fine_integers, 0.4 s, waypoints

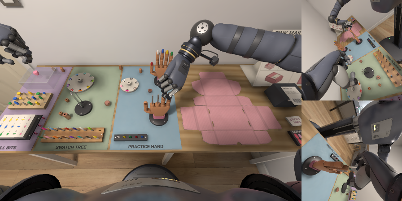R 415 -43 220, 6 59 -81, -99 14 2, 12, tips 15 27 106, 18 65 106, 6 44 66, -10 42 59, -22 41 53. L 439 410 323, 0 0 -100, -9 100 0, 14, tips 17 -26 106, 17 -68 108, 7 -44 74, -10 -40 66, -21 -39 60. Base. Head 0 56. Camera 120 0 589, 56 0 -83, 0 -100 0
41494,-4262,21953,-17118,19845,5856,1246,1493,2732,10592,1761,6543,10638,649,4414,6605,-980,4178,5892,-2218,4101,5330,43928,40961,32324,-1376,31348,-39,1444,1720,-2614,10617,1718,-6763,10755,662,-4354,7407,-984,-3998,6578,-2115,-3894,5960,0,0,0,-17,9782

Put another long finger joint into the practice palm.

41610,-4247,22141,-17110,19844,5881,1411,1611,2651,10576,1700,6672,10779,649,4421,7309,-978,3927,6423,-2196,4046,5766,44005,40938,32344,-1376,31348,-40,1452,1714,-2661,10615,1715,-6765,10750,662,-4357,7420,-989,-3995,6565,-2089,-3888,5967,1,0,1,-15,9776
